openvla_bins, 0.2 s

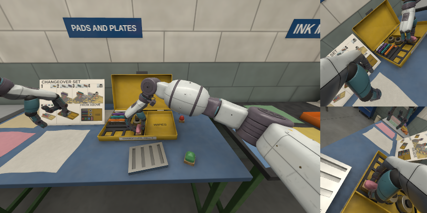R -125 120 607, 13 86 50, -99 14 1, 21, tips 21 36 153, 30 77 154, 6 77 154. L -469 52 479, 0 87 49, -35 46 -82, 39, tips 21 -17 153, 21 -99 155, 8 -54 93. Base. Camera 1302, 0 -88 -48

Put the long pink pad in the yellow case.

129 129 129 128 128 128 13 128 128 128 128 128 128 128 128 128 128 128 128 128 128 128 85 128 128 128 128 128 128 128 128 128 128 128 128
